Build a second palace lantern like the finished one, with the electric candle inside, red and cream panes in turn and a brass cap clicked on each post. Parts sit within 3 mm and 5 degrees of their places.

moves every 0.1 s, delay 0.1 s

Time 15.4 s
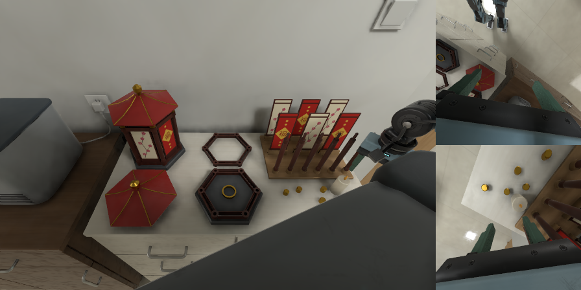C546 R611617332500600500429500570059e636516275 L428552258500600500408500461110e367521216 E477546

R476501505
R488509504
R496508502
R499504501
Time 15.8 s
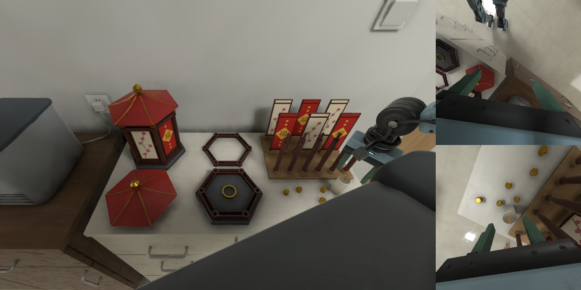C546 R601617333500600500429500570059e636520278 L428552258500600500408500461110e368521216 E477546

hold
hold
hold
R500508501
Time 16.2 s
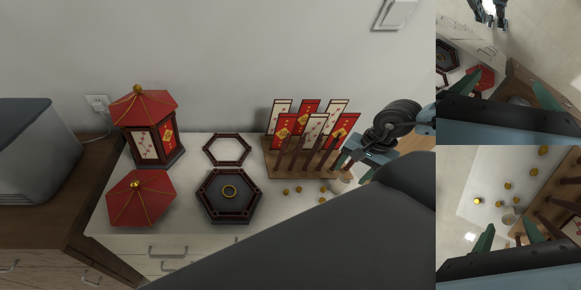C546 R601618334500600500429500570059e636522279 L428552258500600500408500461110e368521216 E477546

R500516501
R500522501500499499500
R501524501
R501523501
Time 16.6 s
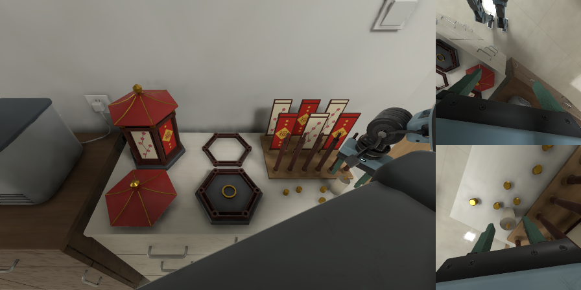C546 R601626334500600500428500569059e637526281 L428552258500600500408500461110e368521216 E477546

R500520500
R500515500
R500509500
hold
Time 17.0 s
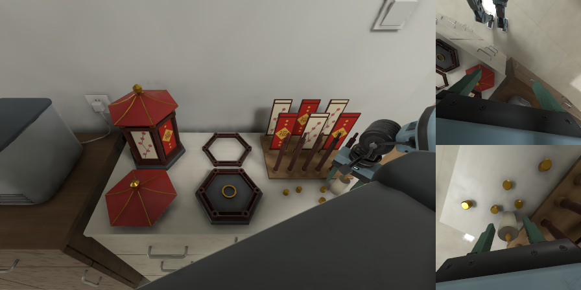C546 R601633334500600500428500570059e637532283 L428552258500600500408500461110e367521216 E477546

hold
hold
R500500500500500500470
hold
hold
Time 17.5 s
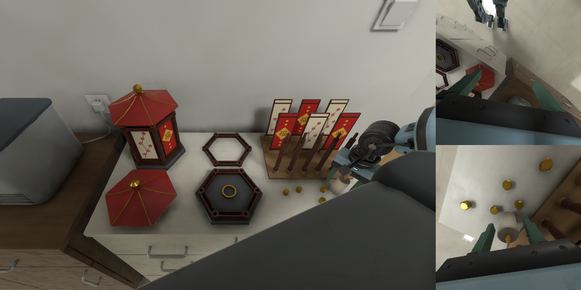C546 R601634334500600500428500570054e637533283 L428552258500600500408500461110e368521216 E477546

hold
hold
hold
R499493500500500500494
R496482500
